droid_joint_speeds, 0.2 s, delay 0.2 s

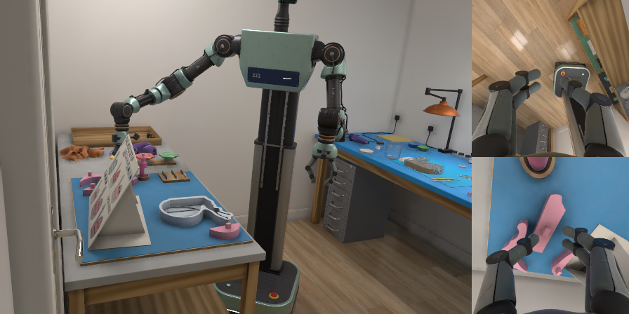R joints 1 50 71 58 -73 -82, 420 -563 104, 11 9 -99, 40 91 13, 36, tips 0 -27 145, 12 26 147, -12 26 147. L joints 8 10 107 11 -115 93, 444 280 189, 0 0 -100, 0 -100 0, 30, tips 0 24 146, 12 -23 147, -12 -23 147. Torso joints 877. Base. Camera 1942 368 691, -92 -26 -29, -29 95 8

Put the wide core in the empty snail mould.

[0.04, -0.04, -0.05, -0.04, 0.01, -0.03, 0.72, 0.000, 0.000, 0.000, 0.000, 0.000, 0.000, 0.000, 0.000, 0.000, 0.01, 0.00, -0.01, -0.01, 0.00, 0.00, 0.77, 0.000, 0.000, 0.000, 0.000, 0.000, 0.000, 0.000, 0.000, 0.000, 0.000, 0.000, 0.000, 0.00]
